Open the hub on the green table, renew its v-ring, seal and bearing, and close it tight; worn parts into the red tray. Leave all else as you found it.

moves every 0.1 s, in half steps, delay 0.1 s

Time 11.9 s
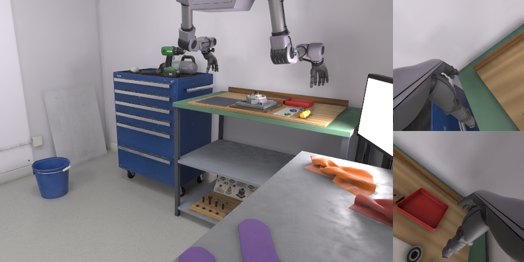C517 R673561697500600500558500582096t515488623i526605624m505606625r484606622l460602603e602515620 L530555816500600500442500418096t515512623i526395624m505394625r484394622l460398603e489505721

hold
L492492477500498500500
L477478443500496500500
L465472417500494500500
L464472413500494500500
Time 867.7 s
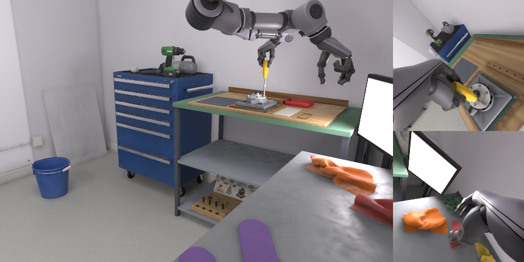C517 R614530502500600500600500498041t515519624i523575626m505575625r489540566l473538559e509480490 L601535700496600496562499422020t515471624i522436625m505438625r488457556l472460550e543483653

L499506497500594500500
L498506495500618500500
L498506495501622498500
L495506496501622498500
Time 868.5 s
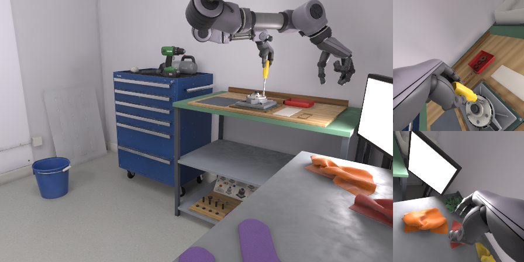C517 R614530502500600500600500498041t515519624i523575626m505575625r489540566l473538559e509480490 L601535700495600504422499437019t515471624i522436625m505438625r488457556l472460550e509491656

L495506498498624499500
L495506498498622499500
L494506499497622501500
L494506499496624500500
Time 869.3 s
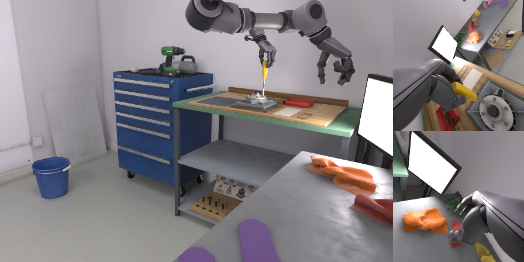C517 R614530502500600500600500498041t515519624i523575626m505575625r489540566l473538559e509480490 L601535700505600504455498589019t514471624i522436625m505438625r488457556l472460550e514478691

L496504498497616503500
L497498497498572504500
L497494497499520502500
L498494499501456503500
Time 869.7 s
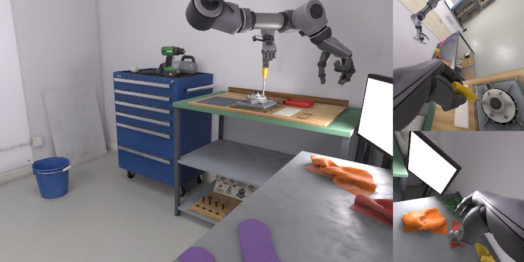C517 R614530502500600500600500498041t515519624i523575626m505575625r489540566l473538559e509480490 L600535700506600499518500598020t514471624i522436625m505438625r488457556l472460550e537474685

L500498500501406503500
L500500500500382500500
L501500498499380497500
L502498496499376497500
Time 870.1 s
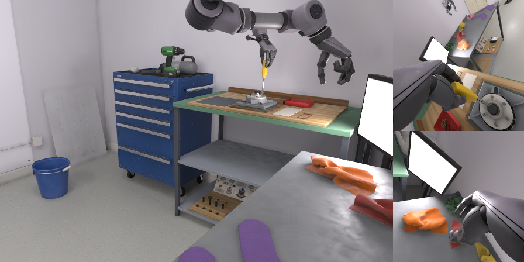C517 R613530502500600500600500498041t515519624i523575626m505575625r489540566l473538559e509480490 L601534700503600504454498589020t514471624i522436625m505438625r488457556l472460550e520477690

L502498496499378497500
L504498495499378497500
L504498495502378496500
L503498497503378497500
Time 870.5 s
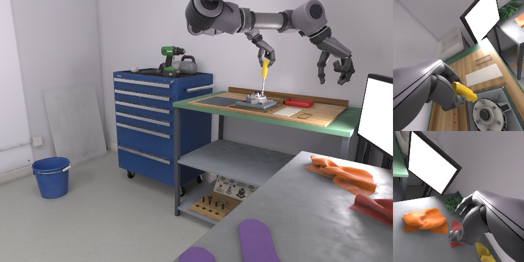C517 R613530502500600500600500498041t515519624i523575626m505575625r489540566l473538559e509480490 L601534700499600504402498520020t514471624i522436625m505438625r488457556l472460550e501482685

L503498499503376499500
L504498502503378499500
L504498502503380499500
L502500501504378500500
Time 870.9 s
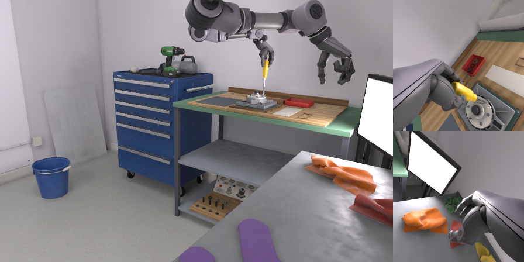C517 R613530502500600500600500498041t515519624i523575626m505575625r489540566l473538559e509480490 L601534700496600502424498435019t514471624i522436625m505438625r488457556l472460550e504490662

L504500502504378502500
L504498502502376501500
L501496503502378501500t507464484
L499498502501378503500
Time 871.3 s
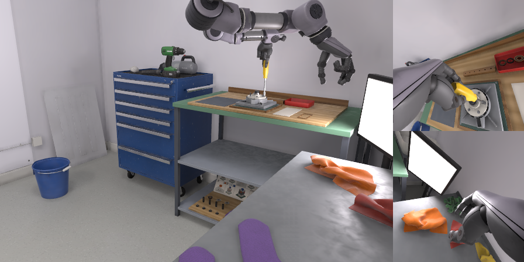C517 R614530502500600500600500498041t515519624i523575626m505575625r489540566l473538559e509480490 L601534700496600498502498400019t514471624i522436625m505438625r488457556l472460550e523490650

L500498500501386503500
L500496500503428503500
hold
hold
